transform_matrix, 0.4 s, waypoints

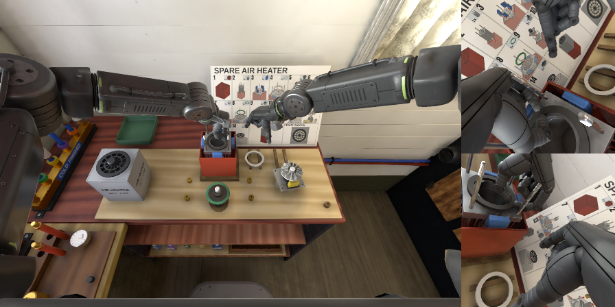R 571 -87 961, -4 4 -100, 71 71 0, 58, tips 13 -9 104, 13 86 105, 5 37 63, -9 34 56, -18 32 51. L 572 28 948, -11 -1 -99, -90 42 10, 1, tips 15 -28 91, 16 -45 91, 5 -38 53, -8 -35 48, -18 -34 43. Base. Head 0 53. Camera 130 -1 1431, 60 0 -80, 0 -100 0
right matrix: -0.706 0.707 -0.038 0.571 0.706 0.708 0.035 -0.087 0.052 -0.002 -0.999 0.961; gripper: 0.058; thumb: 0.013 -0.009 0.104; index: 0.013 0.086 0.105; middle: 0.005 0.037 0.063; ring: -0.009 0.034 0.056; little: -0.018 0.032 0.051
left matrix: -0.418 -0.902 -0.113 0.572 -0.907 0.421 -0.005 0.028 0.053 0.100 -0.994 0.948; gripper: 0.001; thumb: 0.015 -0.028 0.091; index: 0.016 -0.045 0.091; middle: 0.005 -0.038 0.053; ring: -0.008 -0.035 0.048; little: -0.018 -0.034 0.043
base: 0.000 0.000 0.000
head: -0.001 0.919

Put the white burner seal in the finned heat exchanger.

right matrix: -0.707 0.707 -0.038 0.571 0.706 0.708 0.035 -0.087 0.051 -0.002 -0.999 0.961; gripper: 0.057; index: 0.013 0.088 0.104; middle: 0.005 0.037 0.062
left matrix: -0.418 -0.902 -0.111 0.570 -0.907 0.421 -0.006 0.028 0.053 0.099 -0.994 0.966; gripper: 0.000; thumb: 0.015 -0.034 0.089; index: 0.016 -0.040 0.089; middle: 0.005 -0.038 0.052; ring: -0.009 -0.036 0.046; little: -0.018 -0.035 0.042
